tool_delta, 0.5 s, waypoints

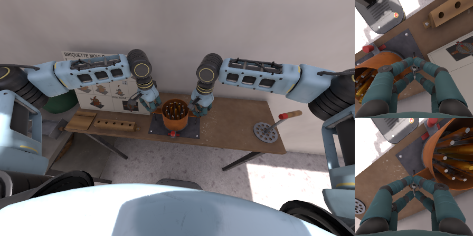R 99 444 320, 0 100 0, -78 0 63, 0, tips 18 -8 130, 19 5 130, -19 8 131, -19 -5 130. L -119 445 345, 0 100 0, -81 0 59, 0, tips 19 6 130, 19 -7 131, -19 -5 130, -19 8 130. Base. Head 7 57. Camera 1371, 0 84 54, 100 0 0

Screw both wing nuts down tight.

R500500500500500656500t500528481i500462467m500460465r500538467 L499500499500500640500t500472481i500539466m500537468r500460466 B500500500
